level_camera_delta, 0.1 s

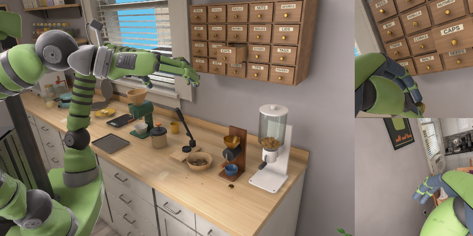R -30 177 596, 52 62 59, 83 -20 -53, 118, tips 15 -28 141, 23 110 144, 6 110 144. L 29 338 1179, 43 82 37, -24 49 -84, 29, tips 15 -20 147, 23 -64 143, 6 -64 144. Camera 888, -3 41 91, 100 7 0

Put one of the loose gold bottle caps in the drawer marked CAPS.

R500500500 L545455508495504496485t500498500i500502500m500502499
